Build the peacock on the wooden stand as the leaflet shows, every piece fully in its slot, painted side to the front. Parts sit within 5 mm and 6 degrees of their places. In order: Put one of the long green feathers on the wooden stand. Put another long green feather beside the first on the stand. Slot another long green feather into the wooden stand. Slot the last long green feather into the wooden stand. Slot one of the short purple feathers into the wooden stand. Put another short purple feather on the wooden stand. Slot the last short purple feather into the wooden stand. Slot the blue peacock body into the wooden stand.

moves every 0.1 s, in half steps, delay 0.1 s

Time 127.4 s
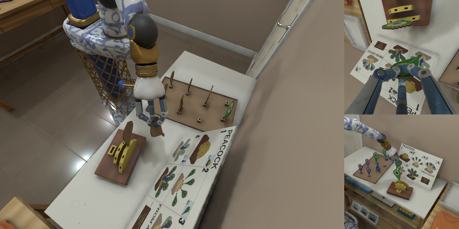C558 R483605305506587451579526555000t500497646i506504646m491507646e445514400

R424488435514502511500
R424490435514504511500
R425496437512504511500
R431500441510502510500
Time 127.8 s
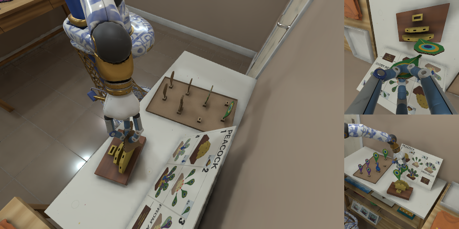C558 R468603293499592460578526556000t500497646i506504646m491507646e440521392

R441506451509502508500
R455512462507502508500
R474512478
R489508492
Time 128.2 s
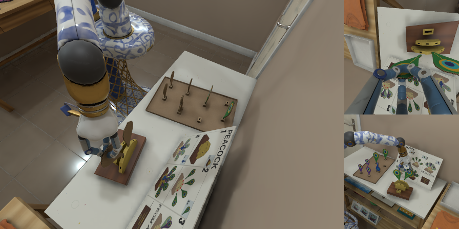C558 R456605283493594466577526557000t500497646i506504646m491507646e438534382

R496504497
hold
R500500500
hold
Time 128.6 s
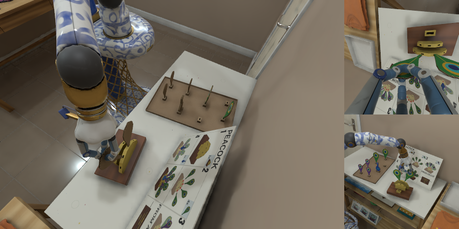C558 R455606282493594466577527557000t500497646i506504646m491507646e438535381

hold
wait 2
R502502500502500502500
R506504501501498504500
R508506502499498504500
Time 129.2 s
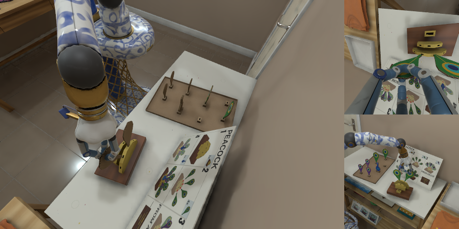C558 R456606283491594466577528558000t500497646i506504646m491507646e439536381

R505504503499498504500
R502502502500498502500
hold
R500500500
